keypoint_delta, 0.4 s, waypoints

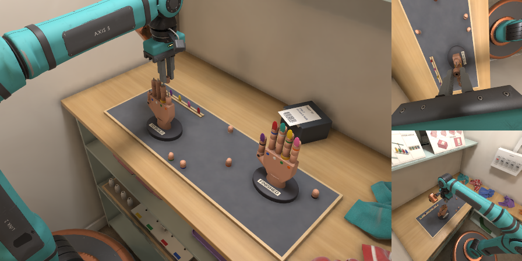R -86 522 836, 0 100 0, -72 -1 -69, 17. Camera 1604, 0 66 75, 100 0 0

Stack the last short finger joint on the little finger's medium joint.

R501521499489500488513500511
